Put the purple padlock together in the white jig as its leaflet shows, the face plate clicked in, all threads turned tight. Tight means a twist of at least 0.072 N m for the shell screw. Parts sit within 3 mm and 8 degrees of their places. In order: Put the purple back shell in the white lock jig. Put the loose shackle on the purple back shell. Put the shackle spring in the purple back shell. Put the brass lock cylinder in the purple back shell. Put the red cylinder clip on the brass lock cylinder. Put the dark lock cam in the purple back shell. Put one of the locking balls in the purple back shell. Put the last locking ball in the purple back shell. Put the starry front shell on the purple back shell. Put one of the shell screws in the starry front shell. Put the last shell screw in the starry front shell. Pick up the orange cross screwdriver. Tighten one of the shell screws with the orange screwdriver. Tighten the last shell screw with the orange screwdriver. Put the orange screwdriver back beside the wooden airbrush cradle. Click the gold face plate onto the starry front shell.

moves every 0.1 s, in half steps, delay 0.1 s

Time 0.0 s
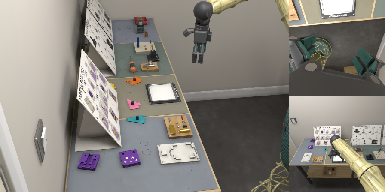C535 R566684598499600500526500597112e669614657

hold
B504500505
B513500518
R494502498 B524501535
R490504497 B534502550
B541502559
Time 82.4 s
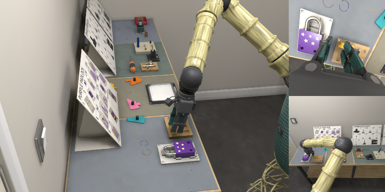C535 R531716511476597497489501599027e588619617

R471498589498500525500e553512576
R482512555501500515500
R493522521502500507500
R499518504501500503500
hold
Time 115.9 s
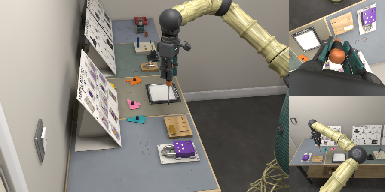C535 R526671537500600499457499410031e593632635

R525502435500432500500e469508467
R517500459500458500500
hold
R500498500
R500500500498500499500
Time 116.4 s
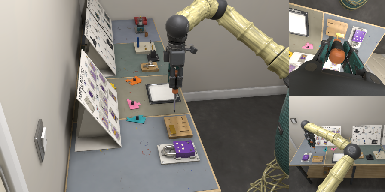C535 R531672524500600500503500400031e586633628

R501500498
R502498492500496500500
R512498462500470500500
R525498422501444498500e464504450
R536504394501438498500e453504430
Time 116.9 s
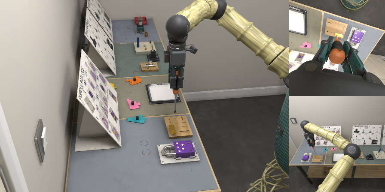C535 R532672519501600499519499402031e582634623

R542510383500444500500e454500422
R545514386499460502500e459498419
R543520394498476499500e466496422
R533528412498490499500e473500434
R524532434
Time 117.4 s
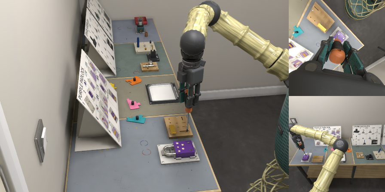C535 R542675491501600500554500416031e573633605

R516528463
R507522483
R504512495
hold
hold
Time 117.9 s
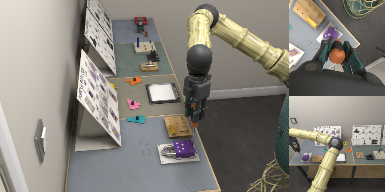C535 R545682481501600500555499416031e570634598

hold
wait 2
R499500502
hold
hold
R500498500
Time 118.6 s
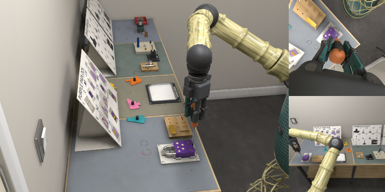C535 R545682482501600500555499416031e570634598

hold
R500500500
R495508496
R490514492
R494516494
R499516497
R502514501e494512500
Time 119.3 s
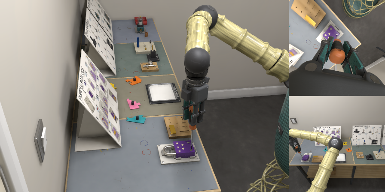C535 R544685481501600500555499416031e569635597

R500512500
R498508499
hold
hold
R502504501500526500500
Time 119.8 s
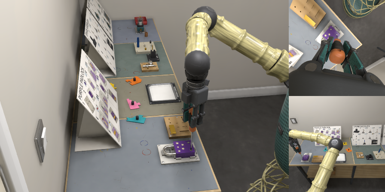C535 R544687481501600500555500416031e568636597

R500506500501556498500e511480504
R499506502501582498500
R499508502501598498500e523462501
R499506502501606498500e525460502
R503506503500608500500
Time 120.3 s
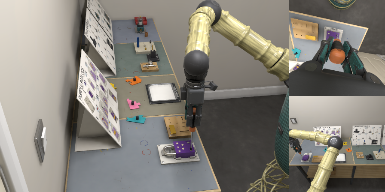C535 R544687481502600499481499402031e574627598

R503506503500610500500e533450496
R504506501502608501500
R501506503501608498500e534448486
R501506503501608498500
R502506501503608499500e539444477
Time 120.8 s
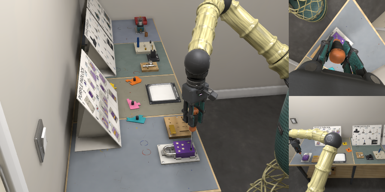C535 R544687482501600497406499465031e584612595

R502506501503608499500
R503506499503608499500e545440464
R503506497504608499500e546440460
R505506497504608499500
R504506499503608499500e555440448
